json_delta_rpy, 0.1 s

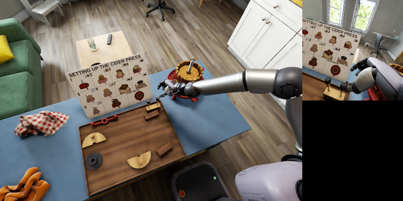R 585 153 197, 12 54 -83, 99 -16 4, 22, tips 13 15 104, 13 64 105, 5 37 62, -8 34 56. Base. Camera 208 347 850, 46 -18 -87, -36 -93 0

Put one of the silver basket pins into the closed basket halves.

{"arm": {"position": {"x": -0.5, "y": 0.0, "z": -0.8}, "rotation": {"roll": 0.0, "pitch": 0.7, "yaw": 0.0}}}
